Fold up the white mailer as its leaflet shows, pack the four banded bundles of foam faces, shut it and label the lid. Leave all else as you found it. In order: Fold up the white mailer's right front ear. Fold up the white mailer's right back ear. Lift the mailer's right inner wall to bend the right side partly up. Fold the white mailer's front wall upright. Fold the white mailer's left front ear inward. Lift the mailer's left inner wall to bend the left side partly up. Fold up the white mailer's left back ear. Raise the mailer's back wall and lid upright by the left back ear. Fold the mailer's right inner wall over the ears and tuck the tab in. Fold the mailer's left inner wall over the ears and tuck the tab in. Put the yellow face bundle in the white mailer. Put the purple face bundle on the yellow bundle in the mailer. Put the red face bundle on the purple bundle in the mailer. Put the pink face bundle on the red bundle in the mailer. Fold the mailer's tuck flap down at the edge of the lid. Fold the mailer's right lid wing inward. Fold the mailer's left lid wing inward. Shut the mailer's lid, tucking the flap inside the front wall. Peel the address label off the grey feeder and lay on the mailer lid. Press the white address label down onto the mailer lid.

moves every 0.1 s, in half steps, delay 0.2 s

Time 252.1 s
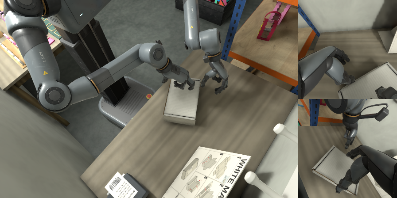C560 R506676366489599502597511478096t517487622i529602625m506606625r487540567e409616322 L544688365460587472410468531051t517487624i527420625m506420624r487460566e518607469

hold
Re495514508
Re484546527
Re474570545
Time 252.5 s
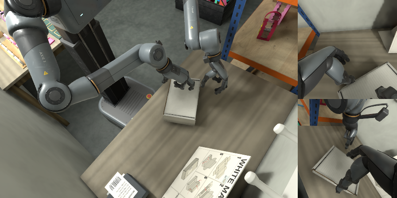C560 R506676366489599502597511478096t517487622i529602625m506607625r487540567e409616322 L544689365460587472410468531051t517487624i527420625m506420624r487460566e518607469

Re474576556
Re476574567
Re480570574
Re484564581
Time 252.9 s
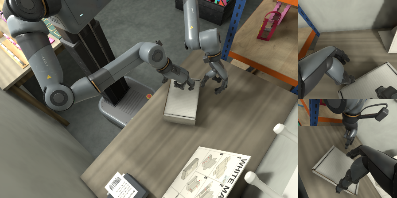C560 R506676366489599503597511478096t517487622i529602625m506607625r487540567e405628330 L544689365460587472410468531051t517487624i527420625m506420624r487460566e518607469

Re489558585
Re494552591
Re498544595
R499500503e503534599
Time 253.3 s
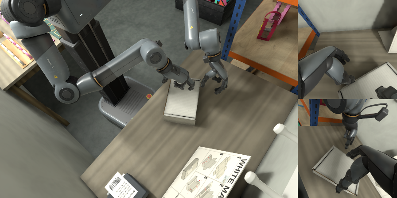C560 R506676366489599503597511478096t517487622i529602625m506607625r487540567e401642347 L544689365460587472410468531051t517487624i527420625m506420624r487460566e518607469

Re505524587
hold
R500500500
hold
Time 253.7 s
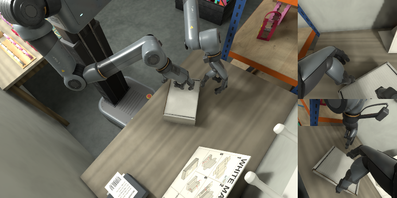C560 R506676366489599503597511478096t517487622i529602625m506607625r487540567e401650367 L544689365460587472410468531051t517487624i527420625m506420624r487460566e518607469

hold
R499500498t500501500i500501500
R495500484497502492500t500506502i500496500m500494500e480500487 L493496504500508496500
R490502466494504483500t500511502i499491500m500488500e458502482 L488494507500518493500
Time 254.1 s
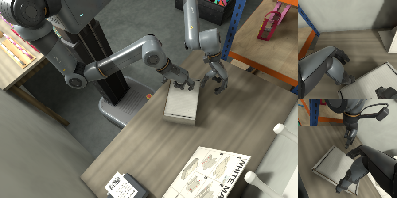C560 R506676366490599502597511478096t517487622i529602625m506607625r487540567e401650368 L544689365460587472410468531051t517487624i527420625m506420624r487460566e518607469

R485506450490504473500t500514501i499489500m500488500 L483492511500526488500
R481506439489506467500t500511500i499490500m500488500 L480490513500530486500
R478508436489506464500t500509500i499489500m500488500 L479492516499532484500
R478508436487506464500t500510500i499489500m500488500 L479492516499534484500
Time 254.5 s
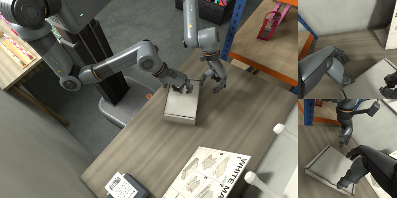C560 R505677359501600498597498476081t517498624i528594625m506597625r487540567e393651366 L542688367461589477413473541051t517487624i527420625m506420624r487460566e518606471

R480508435487506464500t500513500i499490500m500488500 L477492517500534486500
R480508435487506464500i499489500m500488500 L479490516500534486500
R480510435487506464500t500509500i499489500m500488500 L478490514499534487500
R480510435487506464500t500509500i499494500m500495500 L479490516499534484500
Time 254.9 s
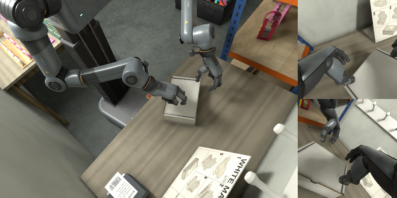C560 R501678345527596489592471473055t517510624i527581625m506582625r487540567e378650367 L537686370468594486423483561051t517487624i527420625m506420624r487460566e519603475

R481510436489506464500t500504500m500498500 L477492517500534486500
R483510435489506464500t500507499i500494499m500495499r500500499 L477492517500534486500e506478513
R483512435487506464500t500501500i500499500m500497500r500499500 L479492516500532486500e506476510
R483512435487506464500t500504499i500497499m500498499r500499500 L478492514499534487500e505478511
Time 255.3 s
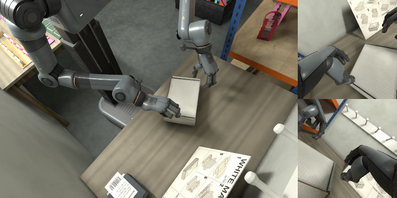C560 R498679330551584479579445473035t517521624i526571625m506573625r487540567e370650374 L533684374476597493440491579051t517487624i527420625m506420624r487460566e520600479

R482512438487508464500t500501500i500502500m500501500 L477492517500534486500e505476511
R485508439488508465500 L477490517499534484500e505474511
R486508447491506470500t500499500r500501500 L477492517499532484500
R488506458492504476500 L477494517500532486500
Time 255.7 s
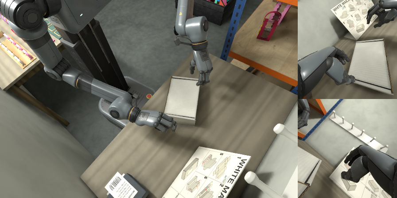C560 R495681316569565469561424476028t517524623i525568624m506570624r487540567e375652383 L528682377486599498461496592051t517487624i527420625m506420624r487460566e522595482

R492504476494502487500 L481494512500528488500
R499500491497502495500 L485494510500520493500
L490496506500514496500
R501498502 L494496506500510496500
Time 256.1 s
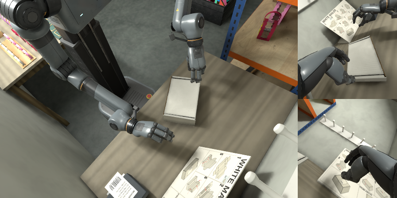C560 R493682307578551464546414479030t517523623i526570625m506570624r487541567e381653382 L524681380497600500483500598051t517487624i527420625m506420624r487460566e522591484

hold
hold
hold
hold
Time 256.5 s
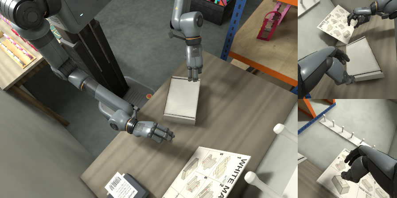C560 R493682307578550463545413479030t517523623i526570625m506570624r487541567e382653383 L523680381500600500490500600051t517487624i527420625m506420624r487460566e522589484

hold
R501500502
hold
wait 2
R474498493500502500500
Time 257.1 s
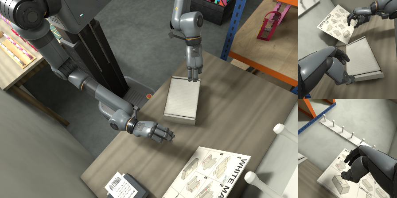C560 R493682307578550463546413479030t517523623i526570625m506570624r487541567e382653383 L523680381500600500490500600051t517487624i527420625m506420624r487460566e522589484

R444498486501504502500
R416498479501508502500
R400496473501510502500
R395496472500510500500
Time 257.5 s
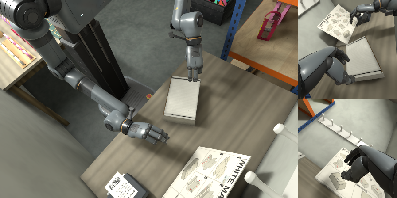C560 R485682305577551462546414478030t517523623i526570625m506570624r487541567e378652383 L523680381500600500490500600051t517487624i527420625m506420624r487460566e522589484

R393498473500510500500
R395498472501510502500
R395498469501510502500
R394498467501512502500
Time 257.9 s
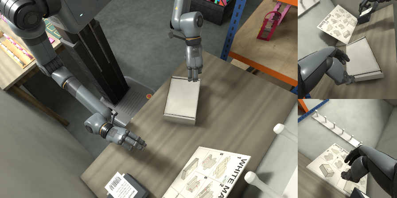C560 R462681298574552456545414474030t517523623i526570625m506570624r487541567e365650387 L523680381500600500490500600051t517487624i527420625m506420624r487460566e522589484

R398498465500512500500
R399498459500512500500
R406498455501510502500
R423500456501510502500
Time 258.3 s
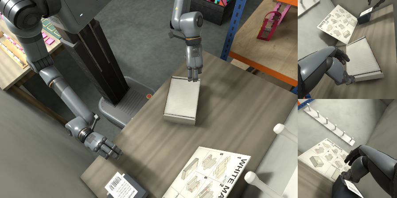C560 R440681291569553451543415470030t517523623i526570625m506570624r487541567e354645389 L523680381500600500490500600051t517487624i527420625m506420624r487460566e522589484

R443500462500508500500
R464500473499506498500
R474500481500504500500
R487498491
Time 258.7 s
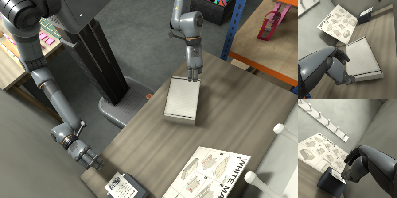C560 R425680282566553447541415467030t517523623i526570625m506570624r487541567e349643387 L523680381500600500490500600051t517487624i527420625m506420624r487460566e522589484

hold
R500500500
hold
R502502499
R507516496498500497500
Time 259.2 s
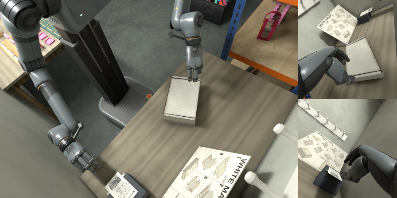C560 R422681280565553446541415466030t517523623i526570625m506570624r487541567e348642386 L523680381500600500490500600051t517487624i527420625m506420624r487460566e522589484

R512532490495500496500
R517548482493502493500
R521556477492502491500
R530552472493500493500
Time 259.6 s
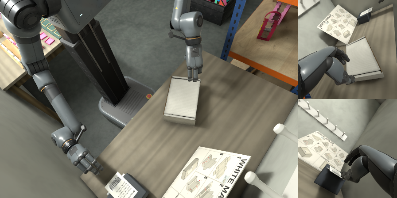C560 R424685278566550445539414468030t517523623i526570625m506570624r487541567e351644384 L523680381500600500490500600051t517487624i527420625m506420624r487460566e522589484

R536538468495500496500
R536522468
R531508474
R522502482
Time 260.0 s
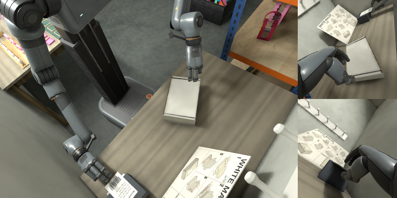C560 R431695272569544442534410472030t517523623i526570625m506570624r487541567e363648374 L523680381500600500490500600051t517487624i527420625m506420624r487460566e522589484

R514500489
R506500494
hold
hold
